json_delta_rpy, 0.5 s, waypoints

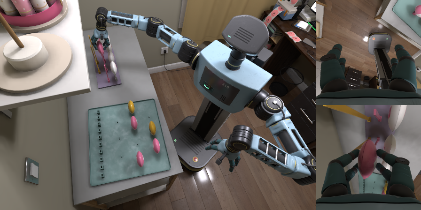R 304 -765 263, 23 -12 -97, -85 45 -26, 33, tips 19 -25 131, 19 25 131, -19 25 131, -19 -25 131. L 345 222 320, 0 0 -100, 0 -100 0, 112, tips 19 66 131, 19 -66 131, -19 -66 131, -19 66 131. Base. Camera 739 181 1157, -38 -35 -86, -72 70 3

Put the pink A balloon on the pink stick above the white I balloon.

{"right": {"position": {"x": 0.8, "y": 0.5, "z": -13.7}, "grip": 0.16, "thumb": {"thumb_x": 0.0, "thumb_y": 6.0, "thumb_z": -2.0}, "index": {"index_x": 1.0, "index_y": -10.0, "index_z": -3.0}, "middle": {"middle_x": 1.0, "middle_y": -11.0, "middle_z": -3.0}, "ring": {"ring_x": 1.0, "ring_y": 11.0, "ring_z": -3.0}}, "left": {"position": {"x": 0.0, "y": 0.1, "z": 0.0}}, "base": {"forward": 0.0, "left": -0.1, "turn_left": 0.0}}
